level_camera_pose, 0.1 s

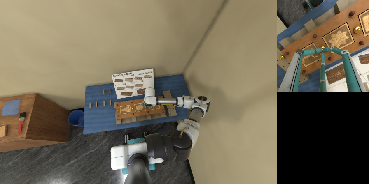R 87 1129 391, 0 100 1, -61 0 79, 7, tips 0 -9 199, 9 5 200, -9 5 199. Base. Camera 1232, 0 90 43, 100 0 0
R522782348500600501439500579007t500500500i500500500m500500500 B500500500

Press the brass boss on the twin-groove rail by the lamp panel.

R522782348500600500439500579000t500505500i495498500m504498500
